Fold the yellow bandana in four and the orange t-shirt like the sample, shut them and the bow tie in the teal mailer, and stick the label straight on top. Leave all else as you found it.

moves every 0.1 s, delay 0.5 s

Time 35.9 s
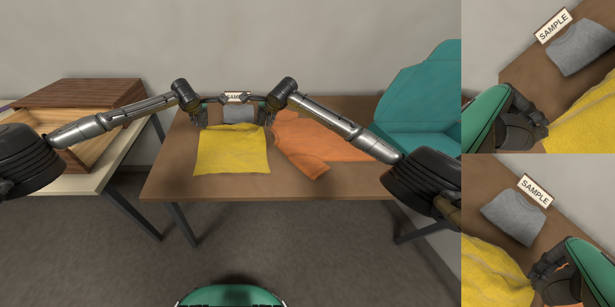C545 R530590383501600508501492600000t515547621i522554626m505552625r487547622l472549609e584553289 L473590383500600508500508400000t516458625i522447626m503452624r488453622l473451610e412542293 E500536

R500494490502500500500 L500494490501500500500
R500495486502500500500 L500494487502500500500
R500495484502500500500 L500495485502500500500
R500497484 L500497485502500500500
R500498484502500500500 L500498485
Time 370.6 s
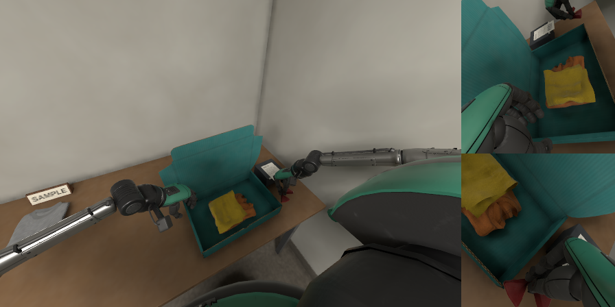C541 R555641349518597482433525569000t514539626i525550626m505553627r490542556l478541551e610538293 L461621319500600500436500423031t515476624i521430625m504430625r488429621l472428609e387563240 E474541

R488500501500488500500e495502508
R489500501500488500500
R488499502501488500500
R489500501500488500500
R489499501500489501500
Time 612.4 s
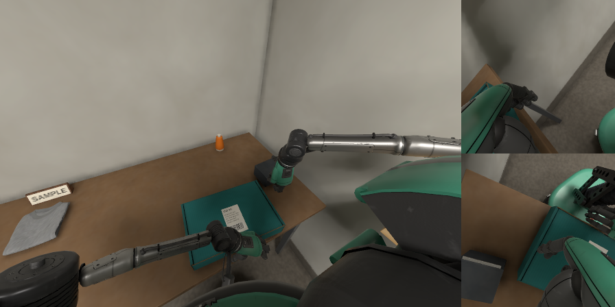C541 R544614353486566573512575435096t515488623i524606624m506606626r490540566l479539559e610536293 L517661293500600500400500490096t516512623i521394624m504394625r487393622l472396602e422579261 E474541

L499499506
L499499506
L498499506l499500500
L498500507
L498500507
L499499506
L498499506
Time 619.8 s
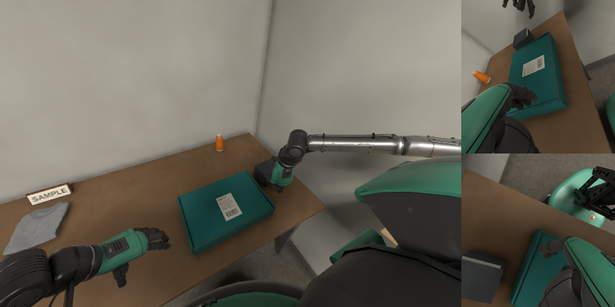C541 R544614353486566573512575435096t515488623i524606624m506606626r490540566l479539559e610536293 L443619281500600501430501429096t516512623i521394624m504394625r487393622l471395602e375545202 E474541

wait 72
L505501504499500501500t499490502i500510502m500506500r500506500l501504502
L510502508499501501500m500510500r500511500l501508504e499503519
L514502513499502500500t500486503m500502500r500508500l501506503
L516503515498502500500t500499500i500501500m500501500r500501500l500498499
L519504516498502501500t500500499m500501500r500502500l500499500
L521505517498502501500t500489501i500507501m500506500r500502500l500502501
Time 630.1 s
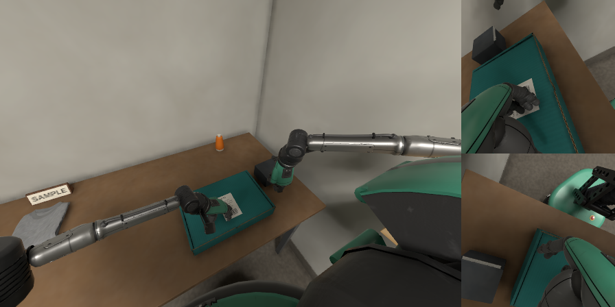C541 R544614353486566573512575435096t515488623i524606624m506606626r490540566l479539559e610536293 L487647318492599485419485443082t515502625i521405625m504404625r488403622l472403606e409568262 E474541

L500502501500500499500
L500503500
L500503500
L500502500
L500502500501500500500
L500503500
L500503500
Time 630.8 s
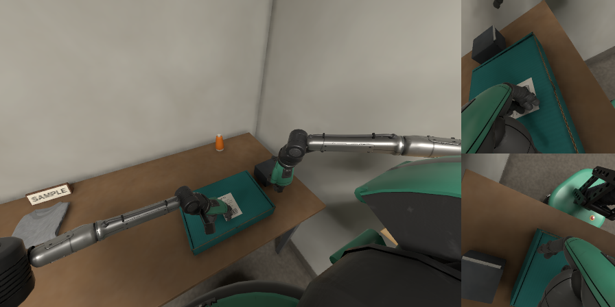C541 R544614353486566573512575435096t515488623i524606624m506606626r490540566l479539559e610536293 L487648318492599486419485443082t515502625i521405625m504404625r488403622l472403606e409568262 E474541

Lm499498500
hold
Lm499497501
hold
Lm499496501
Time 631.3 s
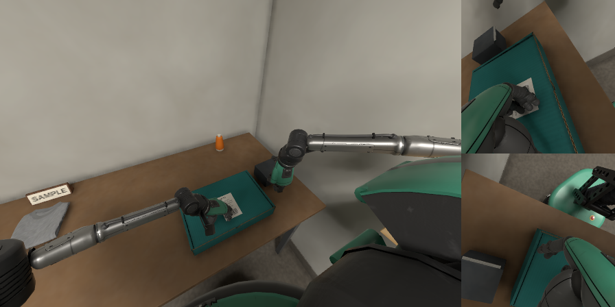C541 R544614353486566573512575435096t515488623i524606624m506606626r490540566l479539559e610536293 L488648319493599487419487443081t515502625i521405625m504405625r488403622l472403606e409569262 E474541

L498503502
L497503504m500495500
L496503506
L495503507
L495502508m498495501
L495503508
L495503508
L495503508
L494503509
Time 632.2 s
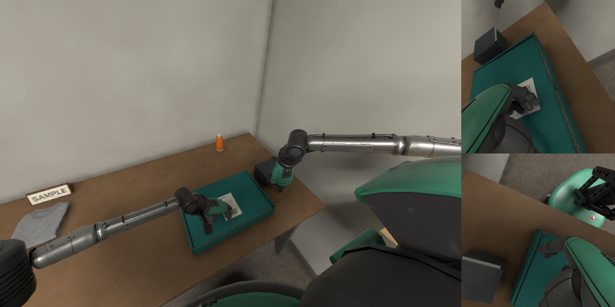C541 R544614354486566573512575435096t515488623i524606624m506606626r490540566l479539559e610536293 L487649320494599487419488443082t515502625i521405625m505405625r488403622l472403606e410569262 E474541

L494503509m498498500
L494504509
L494504509m497499500
L494503509
L493503509m497499501
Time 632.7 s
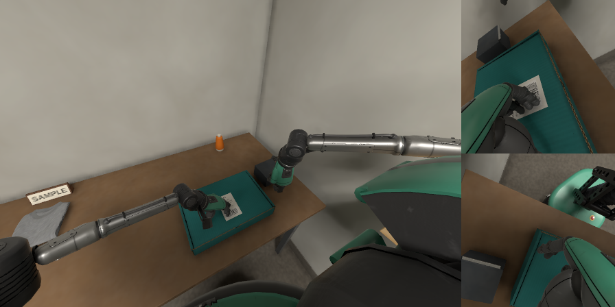C541 R544614354486566573512575435096t515488623i524606624m506606626r490540566l479539559e610536293 L486648324494599488419488443083t515502625i521405625m505403625r488403622l472403606e411569263 E474541

L493503509m498500501
L494503509
L494504509m499500501
L494504509
R500500501499500499500 L493504509
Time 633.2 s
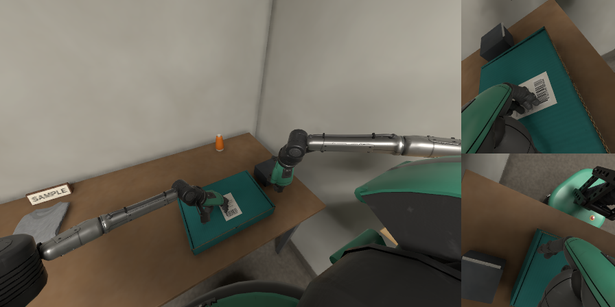C541 R544614354486566573512575435096t515488623i524606624m506606626r490540566l479539559e610536293 L484648328494599488419488443083t515502625i521405625m504402625r488403622l472403606e412569264 E474541

L493504509
L494503508
L494504508
L494504508
L495504507
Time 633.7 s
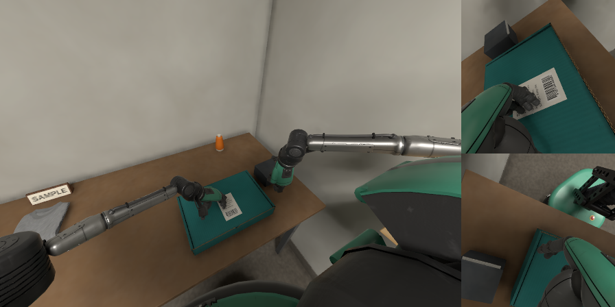C541 R544614354486566573512575435096t515488623i524606624m506606626r490540566l479539559e610536293 L482648332494599488419488443082t515502625i521405625m504404625r488403622l472403606e414569265 E474541

L495504507m499498501
L495503507
L495504506
L495504505
Lm498497500
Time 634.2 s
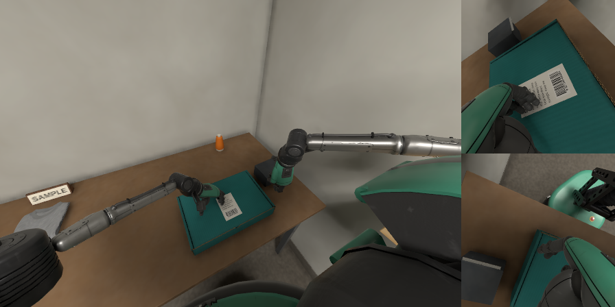C541 R544614354487567573513574434096t515488623i524606624m506606626r490540566l479539559e610536294 L480648336494599488419488443082t515502625i521405625m504405625r488403622l472403606e416569266 E474541

L497503501
hold
hold
Lm499498501
hold
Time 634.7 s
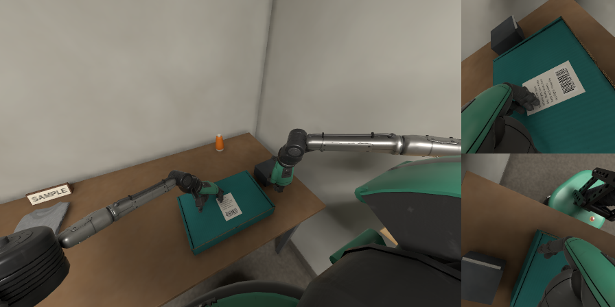C541 R544614354487567573513574434096t515488623i524606624m506606626r490540566l479539559e610536294 L478648339494599488419488443082t515502625i521405625m504405626r488403622l472403606e418569267 E474541

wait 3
Lm500499500
hold
Lm500500501
Lm500500501
hold
hold
Lm500501500
hold
hold
L501503500
L503503501m500501501
L505502502
L505503502
L506503502
L507503502m500494501
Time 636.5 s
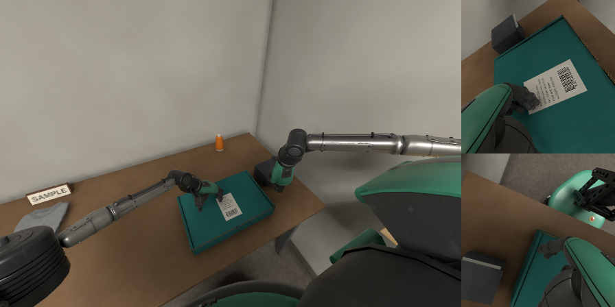C541 R544614353487567573513574434096t515488623i524606624m506606626r490540566l479539559e610536294 L478648340494599488419488443083t515502625i521405625m504403625r488403622l472403606e418569267 E474541

L507502502m500492501
L508503502m500491501
L508503502m500490500
L508503502m500490500
L507503502m501489500
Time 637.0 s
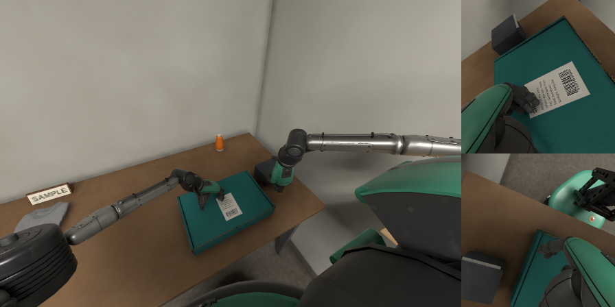C541 R544614354487567573513574434096t515488623i524606624m506606626r490540566l479539559e610536294 L480648341494599488419488442079t515502625i521405625m504410625r488403622l472403606e421569268 E474541

L508503503
L508503503m501491500
L509503503
L508503503m500492500
L508503503
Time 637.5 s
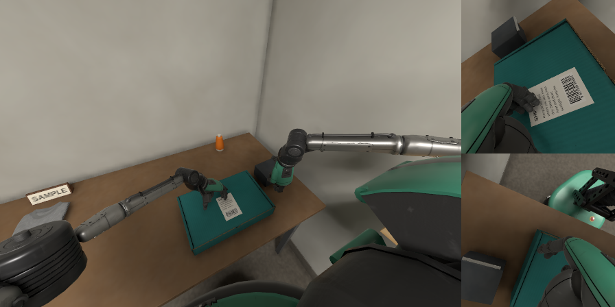C541 R544614354487567573513574434096t515488623i524606624m506606626r490540566l479539559e610536294 L484648342494599488419488442081t515502625i521405625m504407625r488403622l472403606e424569270 E474541

L508503501m500494500
L509503499
L508502497
L507502494m500496501
L505502492
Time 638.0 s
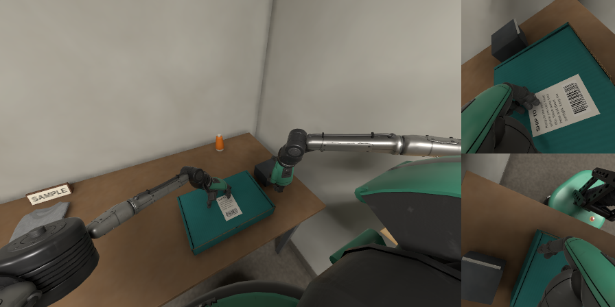C541 R544614354487567573513574434096t515488623i524606624m506606626r490540566l479539559e610536294 L488648344494599488419488442083t515502625i521405625m504403625r488403622l472403606e429569271 E474541

L504502492m501499501
L504502491m502501501
L504502491m502502500
L504501490m502504500
L504501490m501504500
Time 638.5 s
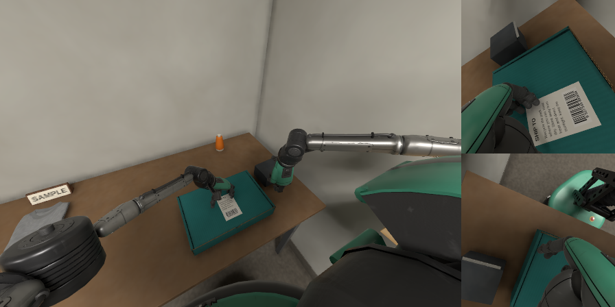C541 R544614353487567573513574434096t515488623i524606624m506606626r490540566l479539559e610536294 L491648344494599488419488442084t515502625i521405625m503400625r488403622l472403606e431569271 E474541

L504501490m501504500
L504501491m500503500
L504501491m500503501
L504501492499500500500m500502501
L504501492
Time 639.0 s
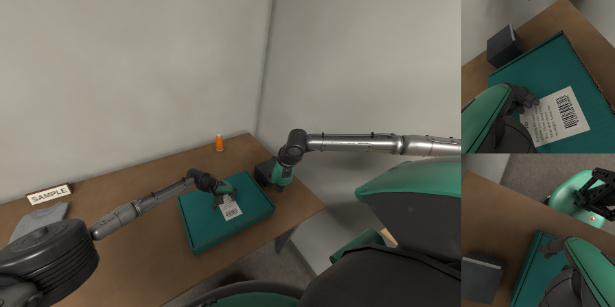C541 R544614353487567573513574434096t515488623i524606624m506606626r490540566l479539559e610536294 L493648340494599487419487442084t515502625i521405625m504400625r488403622l472403606e428570270 E474541

L504501492m500501500
L504501491
L503501492
L503501492
L504501492m500499500
